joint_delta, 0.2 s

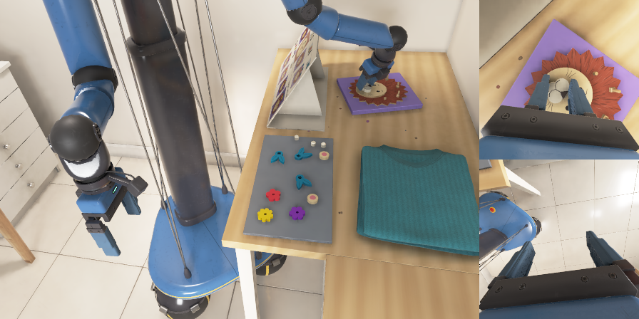R joints 16 -1 110 4 -104 115, 430 -302 203, 9 4 -99, 76 -64 5, 94. L joints 70 19 52 -24 -78 -68, 139 638 47, -41 4 -91, 8 100 1, 35. Torso joints 817. Base. Camera 977 -297 794, -67 33 -67, 50 86 -8

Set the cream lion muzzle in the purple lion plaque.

R498500501499499501500 L501502492501505500465 B500500500
